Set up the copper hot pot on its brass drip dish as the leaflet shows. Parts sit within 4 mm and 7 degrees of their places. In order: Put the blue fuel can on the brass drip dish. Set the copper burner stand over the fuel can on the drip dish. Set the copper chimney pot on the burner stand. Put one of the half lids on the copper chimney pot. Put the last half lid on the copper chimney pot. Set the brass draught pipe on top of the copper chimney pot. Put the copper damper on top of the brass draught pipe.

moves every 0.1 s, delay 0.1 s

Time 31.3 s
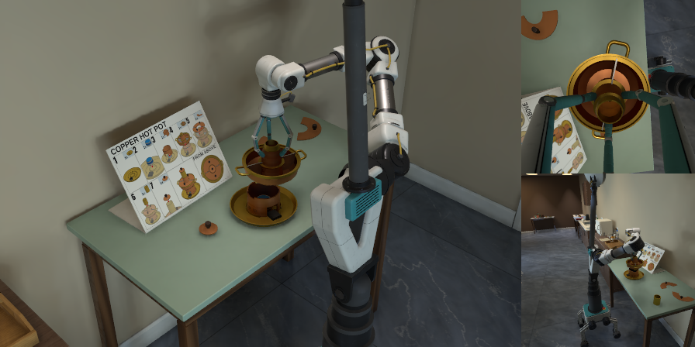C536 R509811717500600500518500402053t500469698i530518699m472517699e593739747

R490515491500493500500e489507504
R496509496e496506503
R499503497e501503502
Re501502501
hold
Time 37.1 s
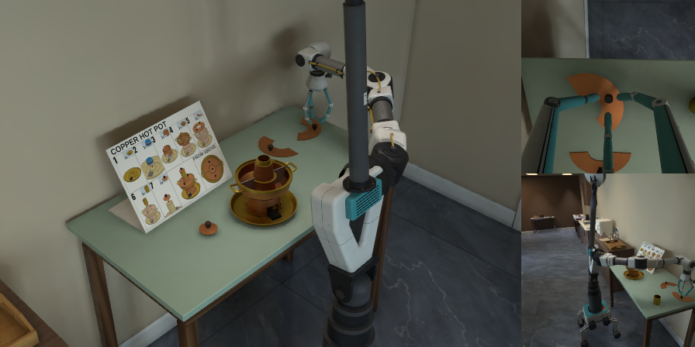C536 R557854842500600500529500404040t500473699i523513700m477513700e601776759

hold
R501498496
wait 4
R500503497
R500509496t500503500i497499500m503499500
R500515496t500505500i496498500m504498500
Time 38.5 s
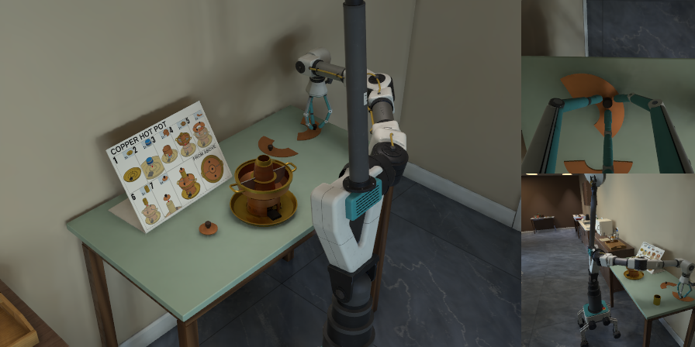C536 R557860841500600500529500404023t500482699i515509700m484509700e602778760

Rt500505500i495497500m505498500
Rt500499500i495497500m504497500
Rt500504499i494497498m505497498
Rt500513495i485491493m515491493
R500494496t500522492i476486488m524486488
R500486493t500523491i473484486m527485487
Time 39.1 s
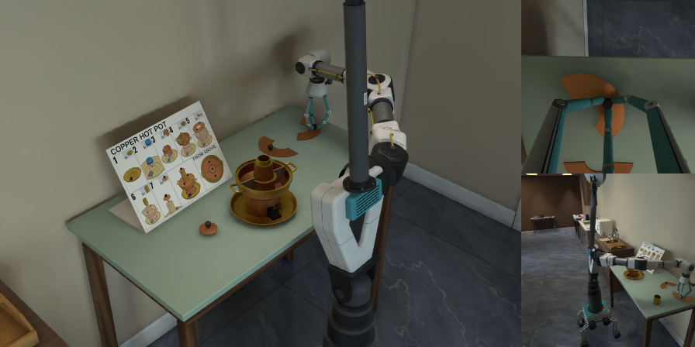C536 R557861841500600500529500404014t500486699i511507699m489507699e602778760

R497476483500502500500m526484487
R493467469500504500500t500521492
R490463454500507500500
R487461444501508500500e540484491
R486461437500509500500
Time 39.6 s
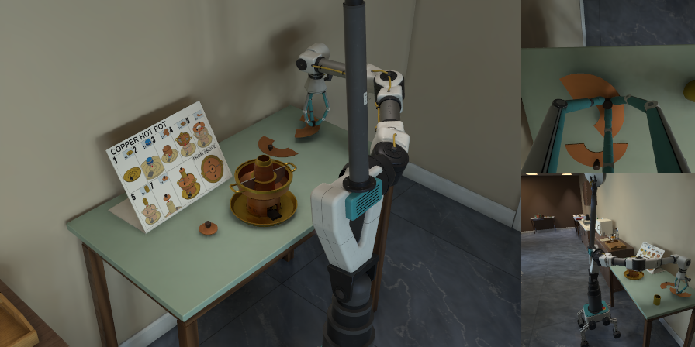C536 R554849830500600501523501403013t500486699i510507699m489507699e614773757

R484462434500510500500
R484463433499510500500
R484464433499510501500
R484465433499510501500e519493492
R484465433500510501500i475483487
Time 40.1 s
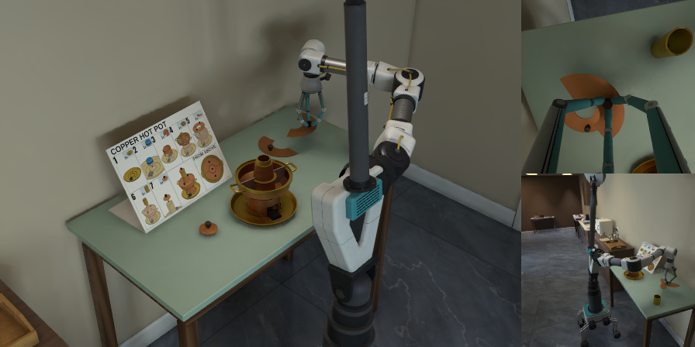C536 R548835804500600501509501400013t500486699i510507699m489507699e627769753

R483466433500510500500
R483466433499510500500
R484466433499510500500
R484467432499510500500e501485496
R484467432500510500500
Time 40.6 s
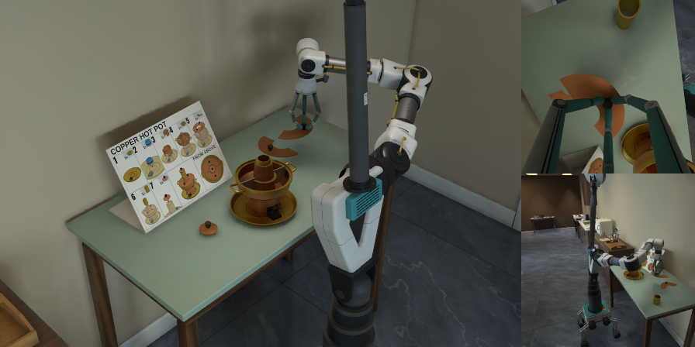C536 R541822777499600502495502400013t500486699i510506699m489507699e629765752

R484467432500510500500
R483468432499510501500
R483469432499510501500e488478497
R483471431499510501500e484474496
R482472430500510500500e481470495
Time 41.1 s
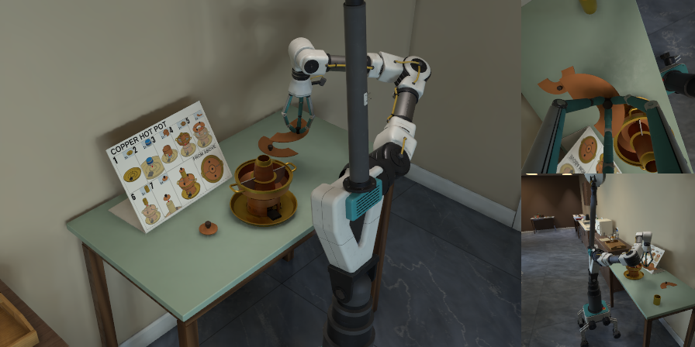C536 R534810750499600502481502402013t500486699i510506699m489507699e625756750

R482474430500511500500e479469494
R481476429499511500500e476465491
R481480429499511501500
R479484428499511501500
R479493428499511501500e467467487
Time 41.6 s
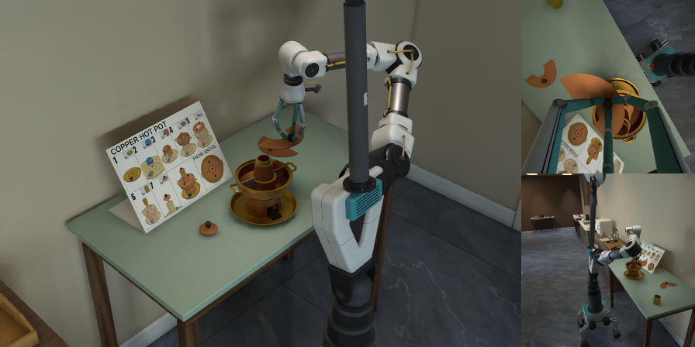C536 R526801722499600503467502406013t500486699i510506699m489507699e613741746

R477504430499512501500e462469486
R477520439499511501500e462476488
R479538453500509501500i475482487e463489495
R483549470500506501500e469501502
R489551485e478511508
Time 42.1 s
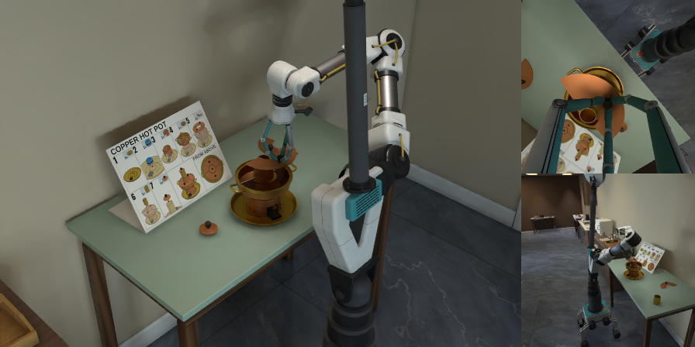C536 R517810700499600504454503411013t500486699i511506699m489507699e597731742

R494540495e488513509
R498525499
R499511499
R500504499500500500500
hold
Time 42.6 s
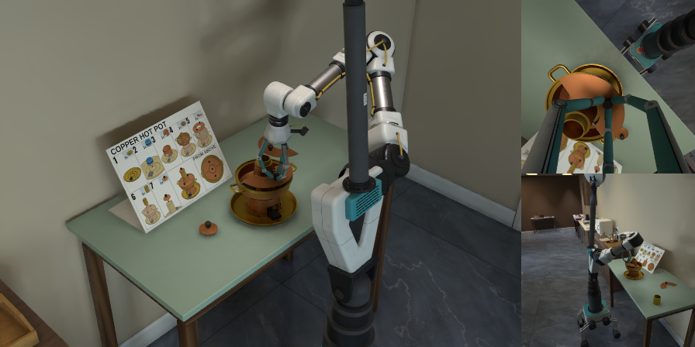C536 R516821699498600503453502412013t500486699i511506699m489507699e593734744

hold
hold
R500498498
hold
hold
R499499499
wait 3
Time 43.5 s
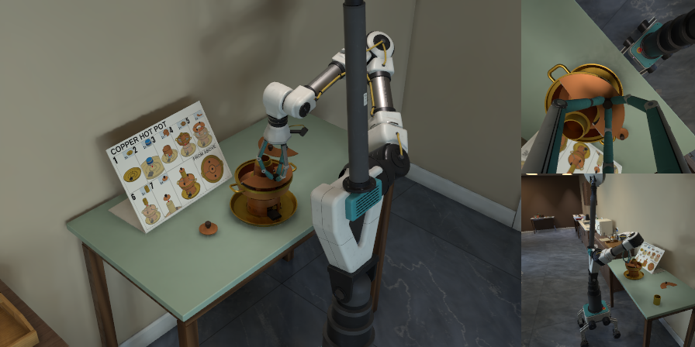C536 R516822699498600503453502412013t500486699i511506699m489507699e593734744

hold
R499504502499501500500
R497509505498501500500
R497514505i475482487m525483487
R498514503t500516495i481486491m519487491
R500511500t500505498i493495497m507496497
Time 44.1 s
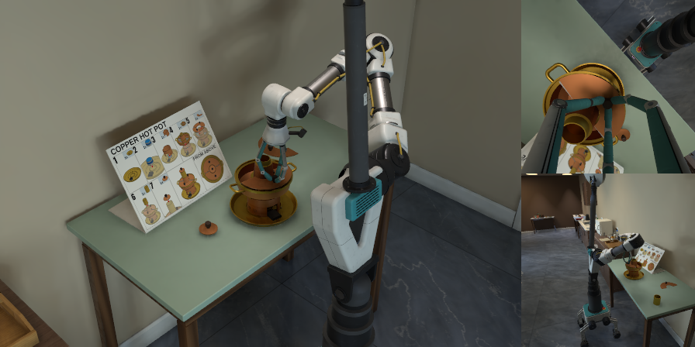C536 R515826700499600501452500412013t500486699i511506699m489506699e593737746

Rt500499500i501500500m500501500
Rt500499500i501501500m499501500
R500500498t500499500i501501500m498501500
Rt500498500i501501500m498501500
Rt500494500i506503500m495503500
Rt500494500i506503500m495503500
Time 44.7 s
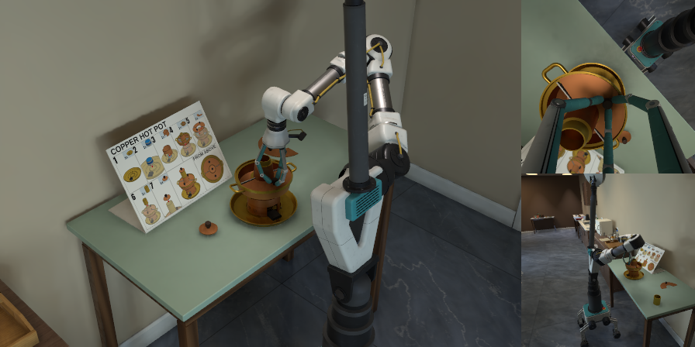C536 R515827700498600501452500412020t500482699i513508700m486508699e592738747

Rt500497500m496502500
R500494499
R500484499
R500469502t500496500i504503500m496502500e512492495
R500454507500499500500e517489493
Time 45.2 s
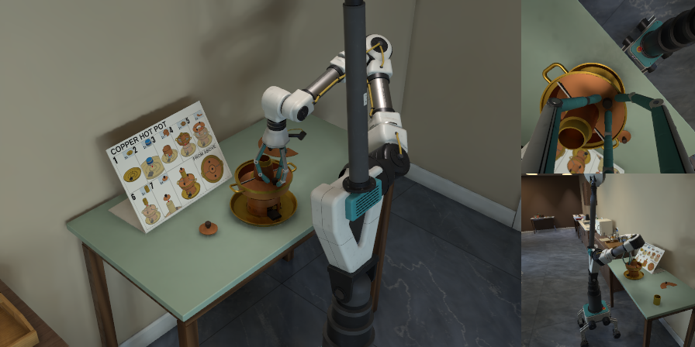C536 R515825701498600501452500412031t500478699i519511700m481511699e593736746

R500447519500496500500e520493495
R499450536500492500500e523502501
R499463552500488499500m499500500e522512507
R499481564500485499500e520522512
R499497570501484499500e516527514
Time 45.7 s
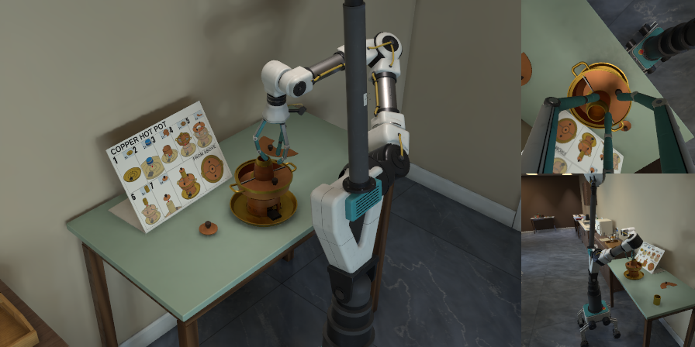C536 R514807713498600500460500408039t500474699i523513700m478513699e601737746

R498510571501484499500e514531516
R499518571501484499500e511531515
R499524569501484499500e508531514
R499527568501484500500e506528512
R499529567501485500500
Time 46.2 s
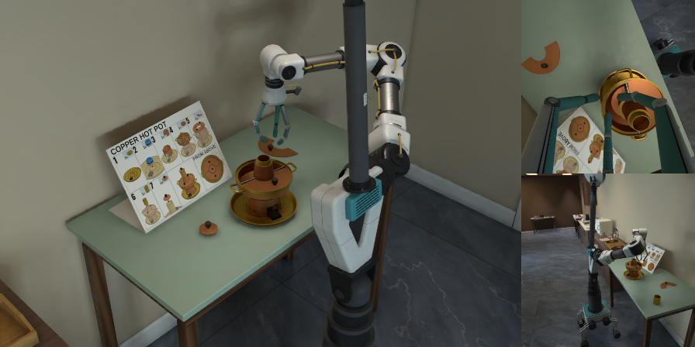C536 R514812742499600499482499402040t500474699i523513700m477513699e605749752

R499530566501485500500
R499532565501485500500
R498534565501485500500
R498535565502485500500e492520507
R498535564502485500500
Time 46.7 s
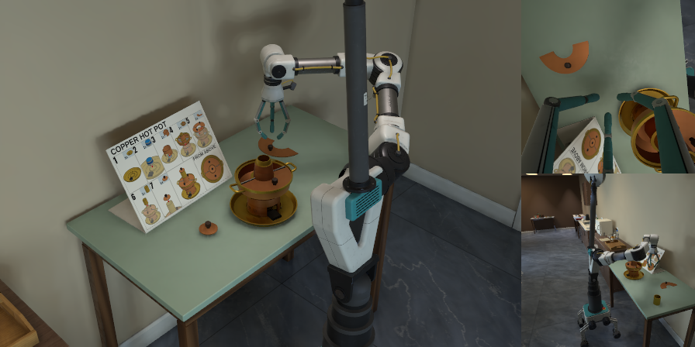C536 R513826769500600499503499400040t500474699i523513700m477513699e604758756

R499536563502485500500
R499538562501486500500
R499542559501486500500
R499543551501488500500
R499542537501491500500e481520504
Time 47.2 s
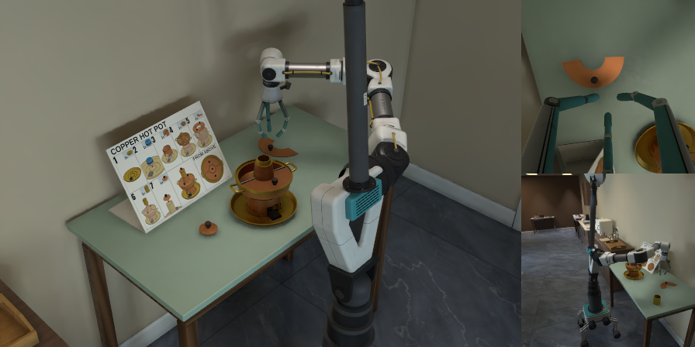C536 R512842795500600499523499403040t500474699i523513700m477513699e596767758

R500535522e486515503
R500522510
R500511503
R500503500
hold
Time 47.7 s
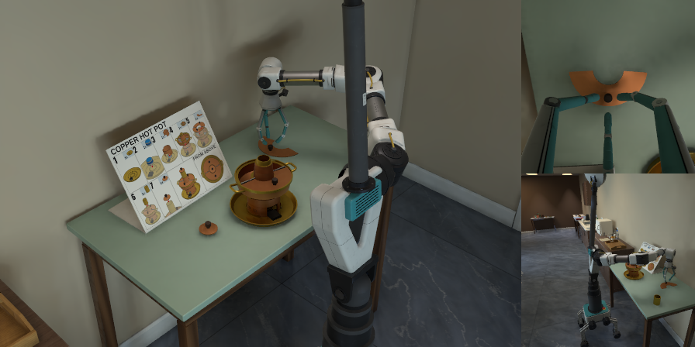C536 R512853803501600499529499404040t500474699i523513700m477513699e593770759

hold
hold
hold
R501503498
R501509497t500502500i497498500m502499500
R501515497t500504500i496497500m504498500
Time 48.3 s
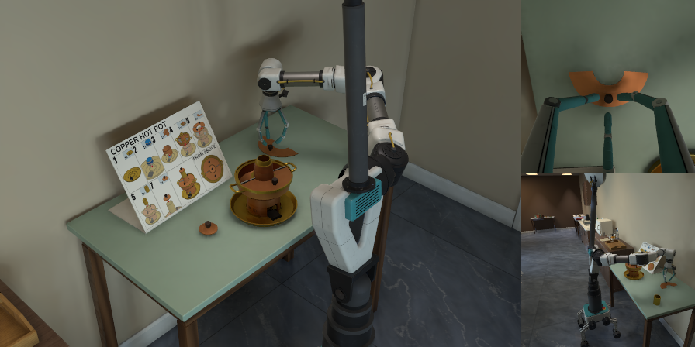C536 R512855803500600500529500404039t500474699i522513700m477513699e593771759

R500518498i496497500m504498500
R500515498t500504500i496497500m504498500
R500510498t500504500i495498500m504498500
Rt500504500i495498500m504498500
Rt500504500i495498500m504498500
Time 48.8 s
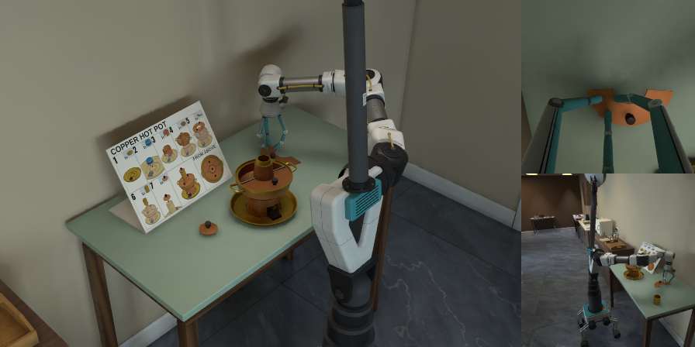C536 R512861803500600500529500404024t500481699i515509700m484509699e593774759

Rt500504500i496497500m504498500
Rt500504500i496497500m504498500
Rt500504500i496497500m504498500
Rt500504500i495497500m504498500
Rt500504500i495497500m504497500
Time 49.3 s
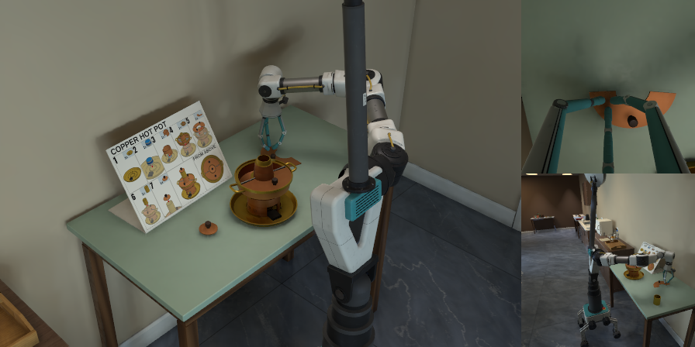C536 R512861803500600500529500404010t500488699i508505700m490506699e593774759

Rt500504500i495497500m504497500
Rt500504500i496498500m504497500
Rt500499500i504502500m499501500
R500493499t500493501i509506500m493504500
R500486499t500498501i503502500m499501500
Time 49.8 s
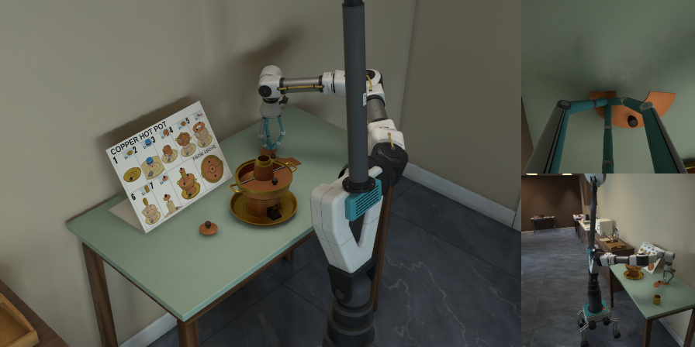C536 R513861803500600500529500404008t500489699i508505700m491505699e593774759

R501480495500499500500t500497500i504503500m496502500
R502477489500498500500t500494500i506504500m494504500
R503481477500496500500t500487500i512507500m488507500e512490498
R504487466500495500500t500488500i511506500m490506500
R505494460500494500500
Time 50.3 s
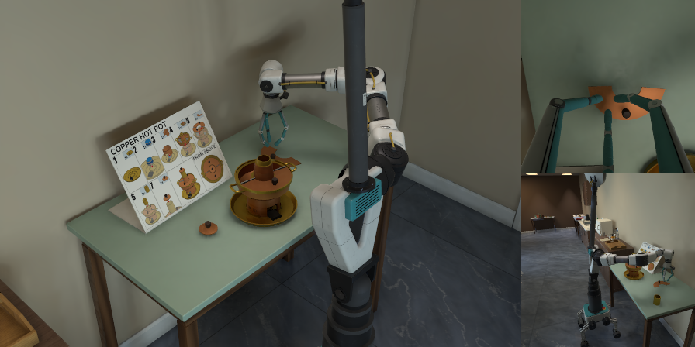C536 R513854798500600500532500405035t500476700i520512700m480512700e597770759

R505497462500495500500
R505499471500496500500
R503499482500497500500
R501498490
hold
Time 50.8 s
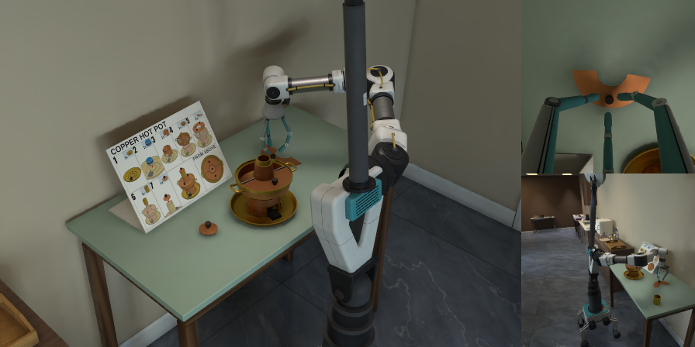C536 R515853787500600500537500407040t500473700i523513700m478513700e602770758

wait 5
R501499499
hold
hold
R500499499
hold
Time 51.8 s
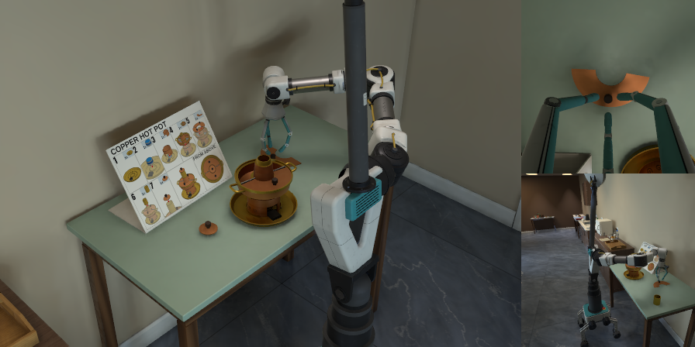C536 R515854787500600500537500407040t500473700i523513700m478513700e602770758

hold
R500504499
R500510500t500503500i497498500m503499500
R500516500t500503499i496498499m503498499
R500519500t500509498i489493497m511494497
R500516499t500504500i497498500m503498500
R500510499t500503501i497498501m502499501
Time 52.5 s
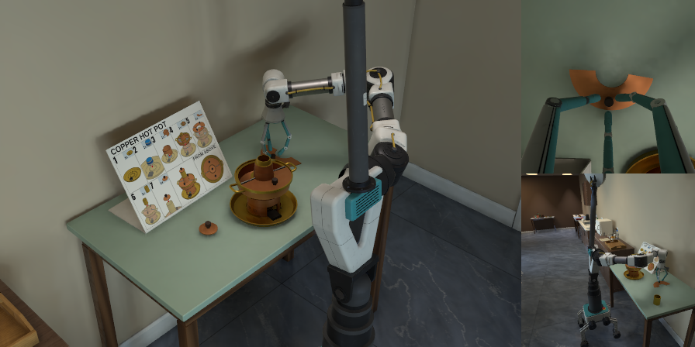C536 R515859788500600500537500407025t500480698i516509698m485509698e601772759

Rt500502501i498499501m501499501
Rt500504500i496498500
Rt500505500i496498500m504498500
Rt500505500i500500501m499500500
Rt500505500i501500500
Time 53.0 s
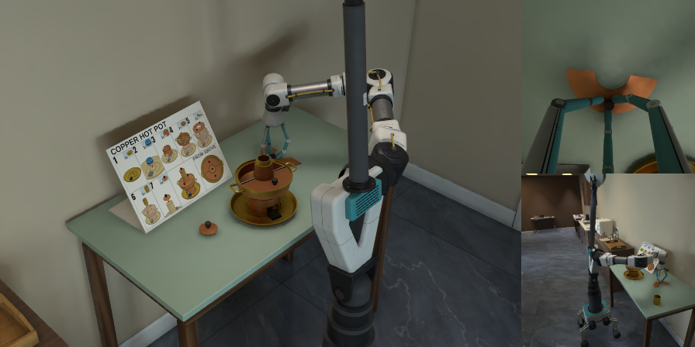C536 R515861788500600500537500407019t500485699i514508700m485508699e601773759

Rt500505500
Rt500505500
R500494498t500506497i489494496m509495497
R500485498t500513494i478488492m520489493e499493499
R498471496500503500500t500519491i471484487m528484488
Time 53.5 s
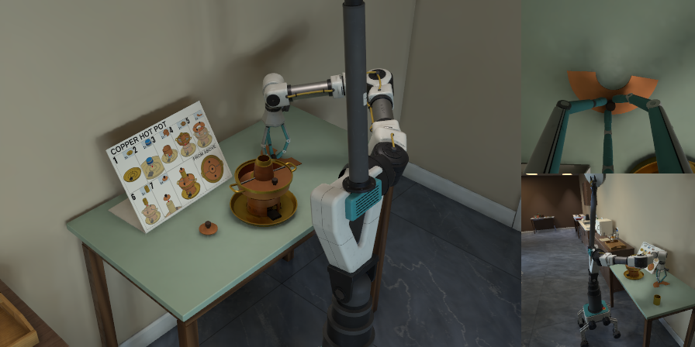C536 R515861788500600500537500407014t500491699i513507699m485508699e602772759

R495454492500508500500t500518492m527486488
R492445486500514500500
R489444481500519499500t500516494
R487450478500523499500t500515494e490478495
R486456477500524499500m527488488e489479495
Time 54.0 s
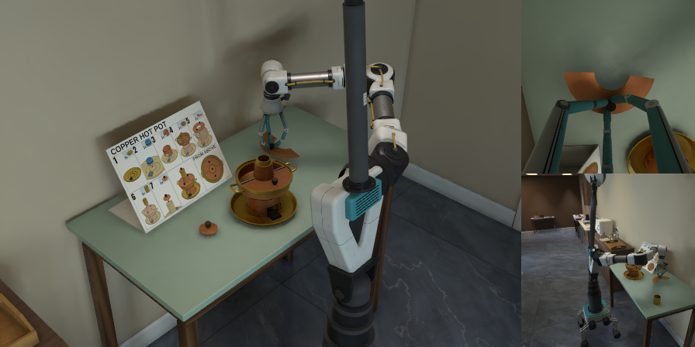C536 R512843784500600500523500403011t500494697i512506699m486506698e600765758

R486462477499525500500e489480495
R487467477499525500500e490482495
R487470477499525499500
R486472477500525499500
R486474476500525499500
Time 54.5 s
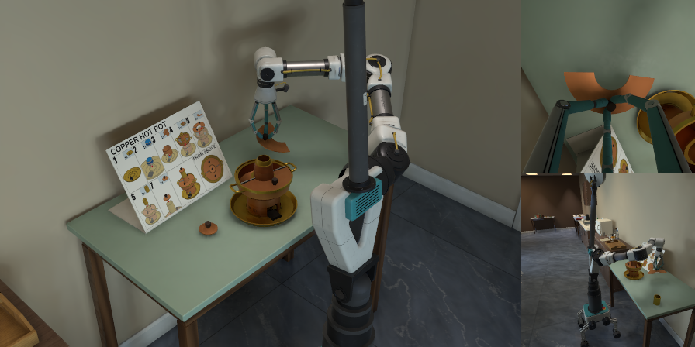C536 R507829775501600499488499401011t500494697i512505699m486506698e596756755

R486475477500525499500
R486477477499525499500
R487478477499525499500t500514495i472487487m528489489e488484493
R486479476500525500500
R487480476500525500500
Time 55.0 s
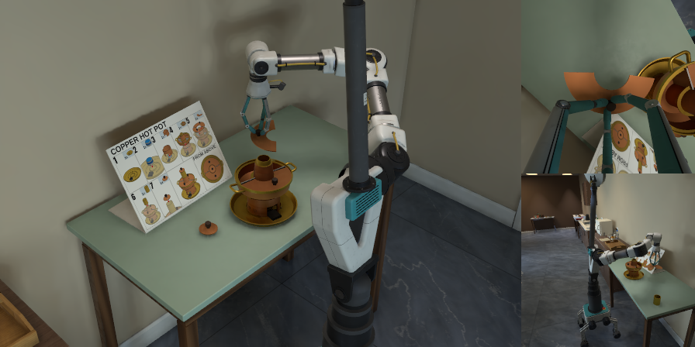C536 R501820766502600498454499411011t500493697i512506699m486506698e591750753

R487480475500525499500
R488481475500525499500
R488482474500525499500
R489484473500525499500e490486492
R490487472500525499500e490485491
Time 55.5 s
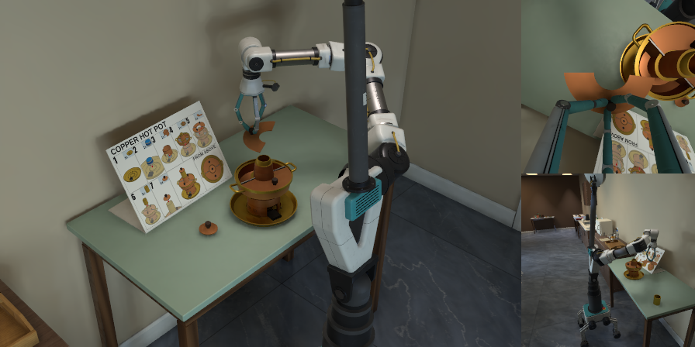C536 R496813757502600498426500433011t500493697i512506699m486506698e586744750

R491489470500525499500i471487486m528489488
R492492468500525499500
R495496465500525499500
R498503460499524500500
R504515455499523500500e503492496
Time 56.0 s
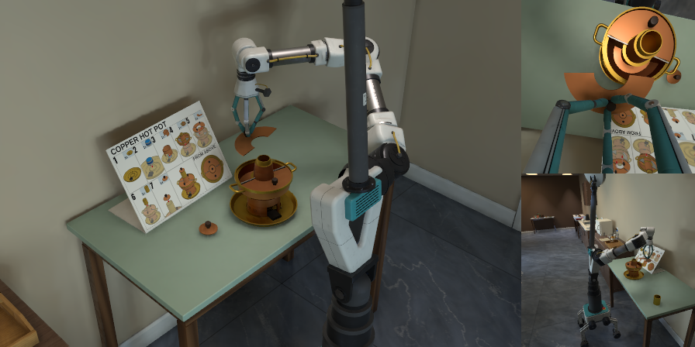C536 R493810745502600497407501462011t500494697i512506699m486506698e583738746

R509524455500519500500
R512529462500512499500
R511527473
R508519485499502500500
R504510493t500513495i470487486m529489487
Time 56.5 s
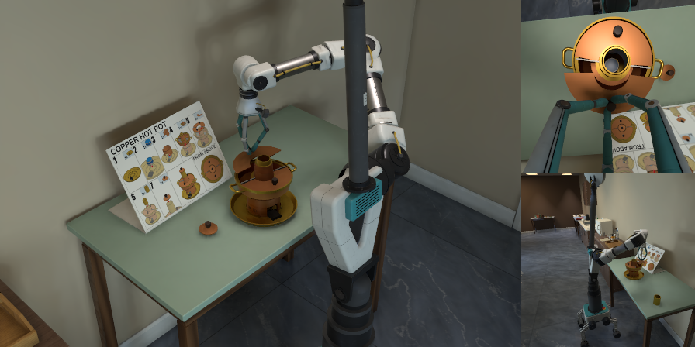C536 R496820730502600497402502481011t500494697i512506699m486507698e584737746

hold
R500500498
hold
hold
hold
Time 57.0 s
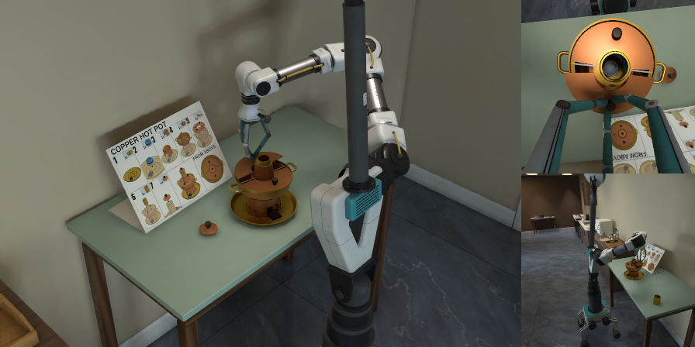C536 R496822729502600496402501482011t500493697i512506699m486506698e585738746

R502501497499501502500
R505503496499502504500
R508506495498503506500t500512496
R509508495497504507500
R506510496
R503511497t500509497i476491490m522492491e510507504
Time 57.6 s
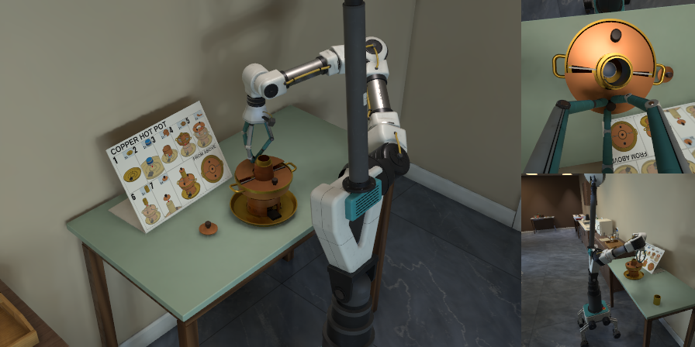C536 R498825728494600494401494486011t500493698i512505699m486506698e592741749

R501509498t500503499i492497497m508497498
R500505498500500501500t500499500i500501500m499500500
Rt500499500i501501500m499501500
Rt500498500i501501500m499501500
Rt500498500i501501500m499501500
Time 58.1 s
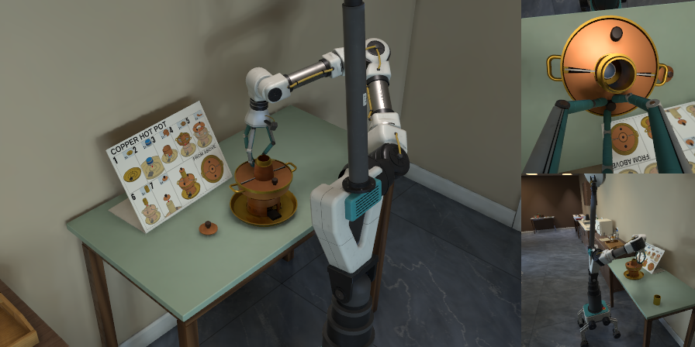C536 R499827728493600493401492486016t500491698i515507699m484508699e593742749

Rt500492500i504503500m496503500
Rt500490501i505504500m494504500
Rt500491501i503503500m496503500
R500496498t500495501m499501501
R500487498m502500501
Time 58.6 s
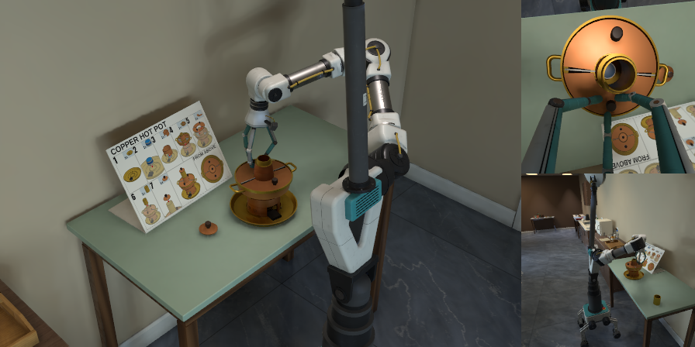C536 R498827727493600493401492486031t500480699i519511699m479511699e593742749

R502474500t500494500i504503500m498502500
R508459505t500489500i509505500m493505500e513490495
R518451512501500499500t500485500i513508500m488507500e523489494
R533454522501499499500t500483500i515509500m486508500e536495496
R545465530t500488500m489507500
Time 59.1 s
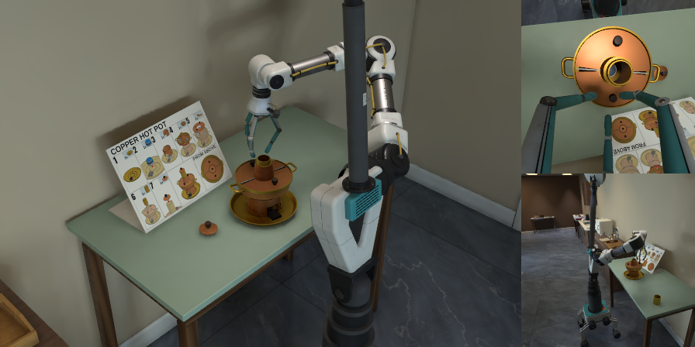C536 R503813731493600494401492486061t500463699i532519700m468518700e599738747

R554479537501499499500m493504500
R558490540501499498500i502501500
R559499541e554529503
R559505541502499498500e551531501
R558509540502499498500e550533499
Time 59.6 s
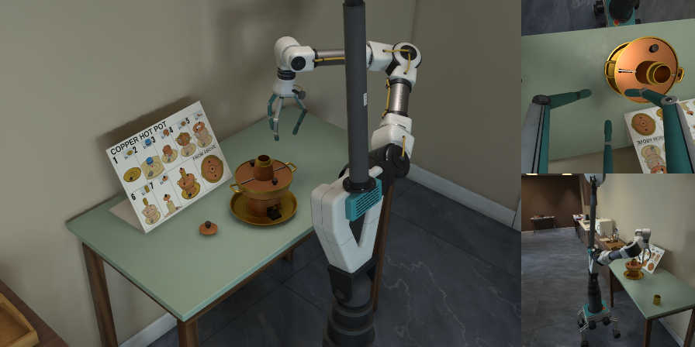C536 R526809748494600494401494484075t500456699i538522700m462522700e621747748

R558512540502499498500e547537498
R557514540502499498500e545538496
R557516540502499498500
R557517539502499498500
R557518539502499498500
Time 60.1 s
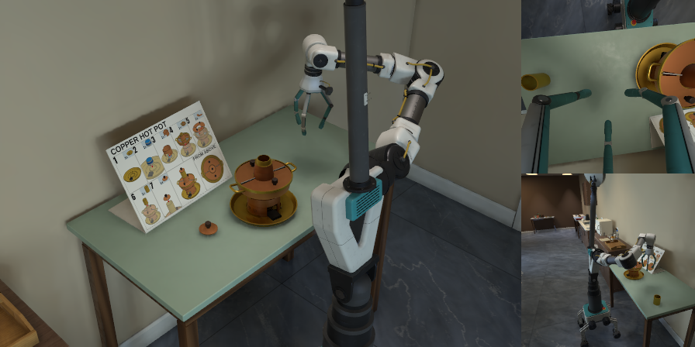C536 R549815765496600496402495483075t500456699i538522700m462522700e639763746

R557519539501499498500
R557520539501499498500
R557520539502499498500
R556522538502499498500
R556523538502499498500
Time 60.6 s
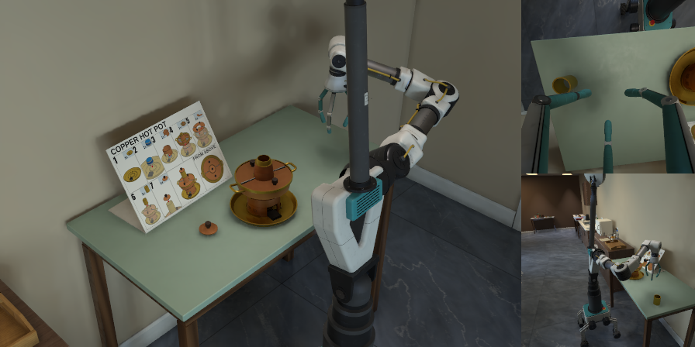C536 R572823781498600498402497481075t500456699i538522700m462522700e652779742

R555526538502499498500
R554529537
R549532533502499498500
R537533525
R524531516
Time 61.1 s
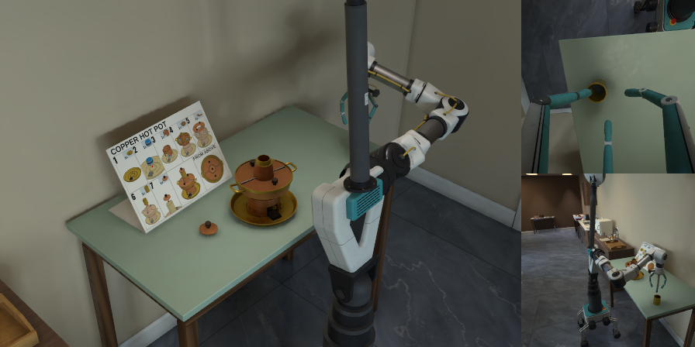C536 R593836796499600499402499480075t500456699i538522700m462522700e659789737

R512522507
R505513502
hold
hold
hold
